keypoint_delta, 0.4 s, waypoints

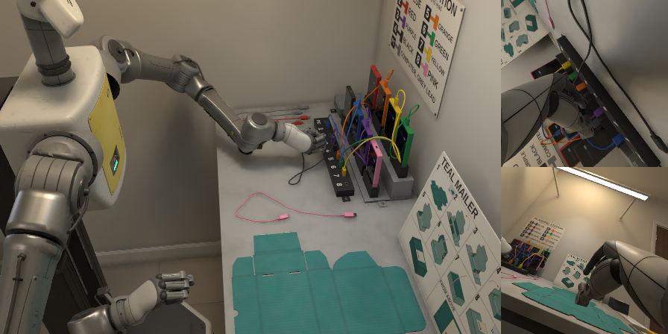R -178 926 663, 82 44 38, 47 -88 2, 9, tips 17 33 122, 18 68 124, 7 47 81, -11 44 71. L 185 952 1251, 69 25 68, -64 -23 73, 7, tips 17 -34 122, 18 -68 124, 7 -46 80, -11 -43 71. Base. Camera 1025, -3 65 76, 100 4 0

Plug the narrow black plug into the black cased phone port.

R500500500500500500500500500t500500500i500500500m500500500r500500500 L502502497467490526464519530t500501501i500501500m500500499r500500500
